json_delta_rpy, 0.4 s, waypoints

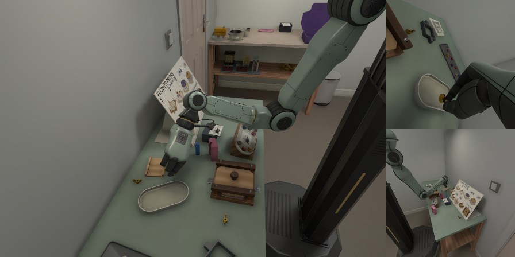R 553 360 86, 40 20 -89, -24 96 11, 0, tips 19 47 148, 22 65 150, 8 55 76, -14 52 67. Base. Camera 299 803 677, 27 -73 -62, -95 -31 -4

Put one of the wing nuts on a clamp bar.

{"arm": {"position": {"x": -110.2, "y": -85.0, "z": 17.2}, "rotation": {"roll": -2.9, "pitch": 1.8, "yaw": 5.4}, "thumb": {"thumb_x": 0.8, "thumb_y": 6.8, "thumb_z": -2.1}, "index": {"index_x": 1.2, "index_y": -7.5, "index_z": -2.6}, "middle": {"middle_x": 0.0, "middle_y": -0.9, "middle_z": 0.4}, "ring": {"ring_x": 0.5, "ring_y": -0.4, "ring_z": 0.2}}}
